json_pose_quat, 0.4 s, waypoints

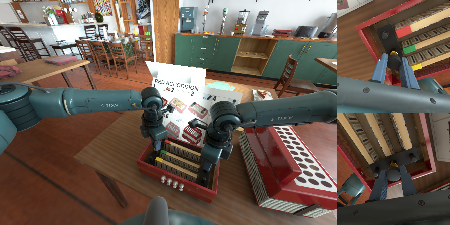R 338 -162 115, -1 -1 -100, 80 -61 -1, 24. L 433 23 115, 1 1 -100, -88 -47 -1, 24. Base. Head -4 38. Camera 114 -6 523, 78 -6 -62, -7 -100 0
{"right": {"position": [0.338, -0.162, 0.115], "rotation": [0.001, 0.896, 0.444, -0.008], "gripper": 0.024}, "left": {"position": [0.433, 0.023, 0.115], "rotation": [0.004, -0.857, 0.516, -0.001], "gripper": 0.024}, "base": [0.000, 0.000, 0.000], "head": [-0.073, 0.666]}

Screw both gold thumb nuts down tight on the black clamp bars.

{"right": {"position": [0.342, -0.160, 0.114], "rotation": [0.000, 1.000, 0.004, -0.002], "gripper": 0.000}, "left": {"position": [0.434, 0.022, 0.114], "rotation": [0.004, -0.540, 0.842, 0.003], "gripper": 0.000}}
